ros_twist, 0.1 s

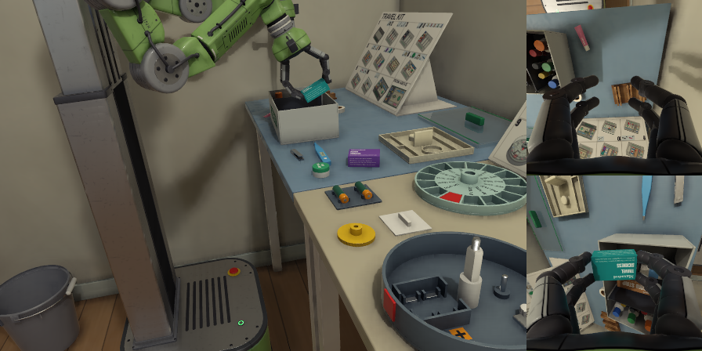R 424 -76 940, 42 -5 -90, -90 8 -43, 60, tips 19 -38 146, 18 38 147, -18 39 147, -18 -37 146. L 440 291 995, 0 -1 -100, 8 100 -1, 45, tips 19 30 147, 18 -30 146, -18 -31 146, -18 31 147. Base. Camera 167 -1030 1147, 10 91 -41, 98 -16 -11

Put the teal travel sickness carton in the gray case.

right_twist: {linear: {x: 0.000, y: 0.000, z: -0.088}, angular: {x: 0.00, y: 0.00, z: 0.00}}
right_gripper: {position: 0.046}
right_thumb: {thumb_x: 0.000, thumb_y: 0.000, thumb_z: 0.000}
right_index: {index_x: 0.000, index_y: 0.000, index_z: 0.000}
right_middle: {middle_x: 0.000, middle_y: 0.000, middle_z: 0.000}
right_ring: {ring_x: 0.000, ring_y: 0.000, ring_z: 0.000}
left_twist: {linear: {x: 0.000, y: 0.000, z: 0.000}, angular: {x: 0.00, y: 0.00, z: 0.00}}
left_gripper: {position: 0.045}
left_thumb: {thumb_x: 0.000, thumb_y: 0.000, thumb_z: 0.000}
left_index: {index_x: 0.000, index_y: 0.000, index_z: 0.000}
left_middle: {middle_x: 0.000, middle_y: 0.000, middle_z: 0.000}
left_ring: {ring_x: 0.000, ring_y: 0.000, ring_z: 0.000}
cmd_vel: {linear: {x: 0.000, y: 0.000}, angular: {z: 0.00}}
